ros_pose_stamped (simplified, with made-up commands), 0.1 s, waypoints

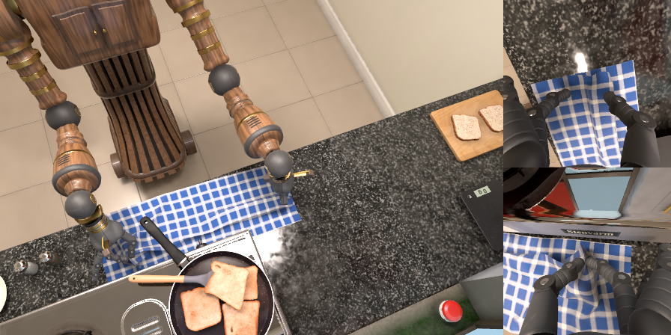R 697 -150 66, 54 17 -82, 18 -98 -9, 1, tips 0 -13 145, 23 100 131, 0 5 147, -23 96 135. L 669 380 65, 5 20 -98, 94 -34 -2, 50, tips 0 35 145, 23 -103 129, 0 -33 146, -23 -103 129. Camera 976 54 1257, -32 20 -93, 37 93 7
right_pose: {position: {x: 0.6974, y: -0.1503, z: 0.0659}, orientation: {x: -0.952, y: -0.071, z: -0.290, w: 0.070}}
right_gripper: {position: 0.0009}
right_thumb: {thumb_x: 0.0000, thumb_y: -0.0131, thumb_z: 0.1451}
right_index: {index_x: 0.0230, index_y: 0.1004, index_z: 0.1308}
right_middle: {middle_x: 0.0000, middle_y: 0.0055, middle_z: 0.1468}
right_ring: {ring_x: -0.0230, ring_y: 0.0963, ring_z: 0.1345}
left_pose: {position: {x: 0.6695, y: 0.3801, z: 0.0652}, orientation: {x: -0.816, y: -0.569, z: -0.079, w: 0.066}}
left_gripper: {position: 0.0505}
left_thumb: {thumb_x: 0.0000, thumb_y: 0.0351, thumb_z: 0.1453}
left_index: {index_x: 0.0230, index_y: -0.1027, index_z: 0.1290}
left_middle: {middle_x: 0.0000, middle_y: -0.0331, middle_z: 0.1465}
left_ring: {ring_x: -0.0230, ring_y: -0.1025, ring_z: 0.1292}

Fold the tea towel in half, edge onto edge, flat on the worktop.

right_pose: {position: {x: 0.6969, y: -0.1516, z: 0.0666}, orientation: {x: -0.950, y: -0.074, z: -0.294, w: 0.073}}
right_gripper: {position: 0.0000}
right_thumb: {thumb_x: 0.0000, thumb_y: -0.0121, thumb_z: 0.1448}
right_index: {index_x: 0.0230, index_y: 0.0999, index_z: 0.1313}
right_middle: {middle_x: 0.0000, middle_y: 0.0041, middle_z: 0.1460}
right_ring: {ring_x: -0.0230, ring_y: 0.1007, ring_z: 0.1301}
left_pose: {position: {x: 0.6693, y: 0.3796, z: 0.0657}, orientation: {x: -0.817, y: -0.568, z: -0.080, w: 0.065}}
left_gripper: {position: 0.0513}
left_thumb: {thumb_x: 0.0000, thumb_y: 0.0355, thumb_z: 0.1451}
left_index: {index_x: 0.0230, index_y: -0.1032, index_z: 0.1288}
left_middle: {middle_x: 0.0000, middle_y: -0.0328, middle_z: 0.1464}
left_ring: {ring_x: -0.0230, ring_y: -0.1038, ring_z: 0.1278}
